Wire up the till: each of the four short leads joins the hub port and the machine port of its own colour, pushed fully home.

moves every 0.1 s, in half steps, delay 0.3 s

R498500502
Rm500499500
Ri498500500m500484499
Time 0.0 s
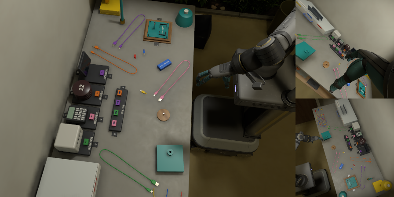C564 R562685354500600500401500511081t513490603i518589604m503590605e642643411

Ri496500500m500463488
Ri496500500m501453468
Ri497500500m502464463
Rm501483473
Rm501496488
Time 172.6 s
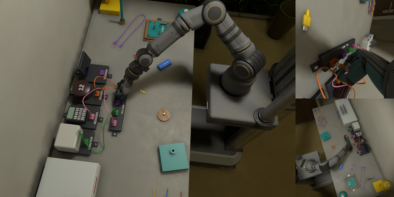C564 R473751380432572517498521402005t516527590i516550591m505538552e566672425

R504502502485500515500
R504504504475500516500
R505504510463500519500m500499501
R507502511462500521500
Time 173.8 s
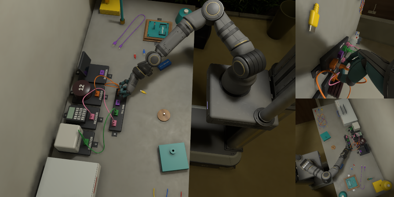C564 R475752381417555503494496400005t515526590i515550591m505537553e574693445

Rt501508497i501492496
R500500500
Rt502510495i502490494
Rt502512494i502489493
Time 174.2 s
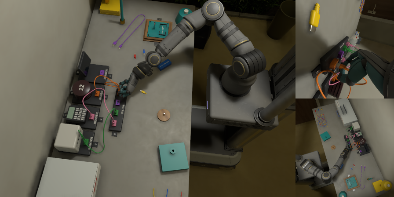C564 R475752381417555503494496400005t515526591i515550591m505538552e574693445

Rt502514493i503487492
Rt502516492i503486491
R500502498502500500500t503520489i504482488m500499501
R498506496506502496500t503523486i505480485
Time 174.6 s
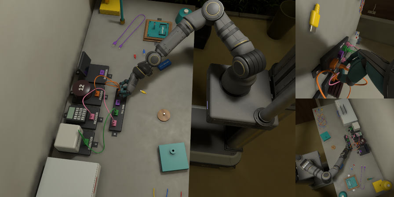C564 R475752381417555503494496400006t515526591i515550591m505538552e574693445

R498510496511506493500t503524485i505479484
R498512496
R498514498
R498518500
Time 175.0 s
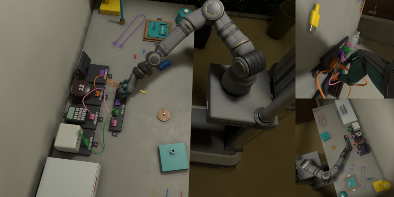C564 R475752381417556503494497400005t515526591i515550591m505538553e574692445

R498518500
R498520500
R498522500
R498522500
